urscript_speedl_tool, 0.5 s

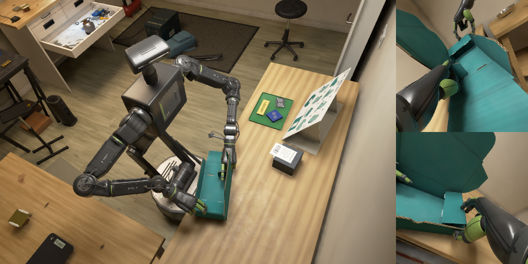R -136 1206 485, 26 96 -7, 85 -27 -46, 61, tips 16 18 125, 24 94 123, 4 93 125, -10 41 66, -21 39 59. L 8 1284 704, -7 93 -37, 13 38 92, 0, tips 20 -89 78, 21 -144 96, 6 -40 64, -10 -38 58, -22 -38 54. Base. Camera 2138, -8 79 60, 99 11 0

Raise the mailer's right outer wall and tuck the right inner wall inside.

speedl(in_tool([0.000, 0.001, 0.000, 0.00, 0.00, 0.00]), a=5) # right
rq_move(141) # right
set_thumb([0.002, 0.013, -0.002]) # right
set_index([0.000, 0.000, 0.000]) # right
set_middle([0.000, 0.000, 0.000]) # right
set_ring([0.000, 0.000, 0.000]) # right
set_little([0.000, 0.000, 0.000]) # right
speedl(in_tool([0.000, 0.000, 0.001, 0.00, 0.00, 0.00]), a=5) # left
rq_move(255) # left
set_thumb([0.000, 0.000, 0.000]) # left
set_index([0.016, -0.006, -0.005]) # left
set_middle([0.000, 0.000, 0.000]) # left
set_ring([0.000, 0.000, 0.000]) # left
set_little([0.000, 0.000, 0.000]) # left
set_base([0.000, 0.000, 0.000])
